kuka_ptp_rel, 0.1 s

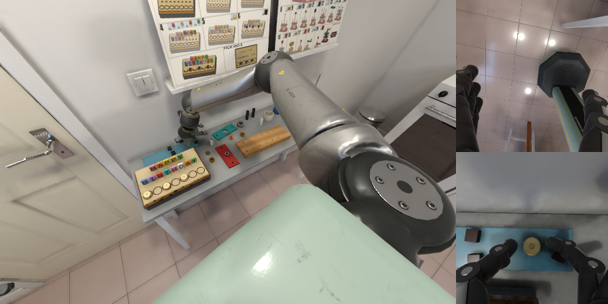R joints 94 32 -122 81 -42 -14 -130, 712 -237 46, 47 -1 -88, -2 -100 0, 36, tips 0 -28 145, 23 102 129, 0 26 147, -23 103 129. L joints -9 122 16 134 -70 26 -124, 368 365 261, 0 0 -100, 0 -100 0, 126, tips 0 76 145, 23 -74 147, 0 -74 147, -23 -74 147. Torso joints 739. Base. Head -37 51. Camera 116 -46 660, 50 -39 -77, -61 -80 0

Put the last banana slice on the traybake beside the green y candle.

R: PTP_REL {A1 -0.31, A2 -0.09, A3 -0.05, A4 -0.05, A5 0.24, A6 -0.22, A7 0.01}
R: GRIP(36.2)
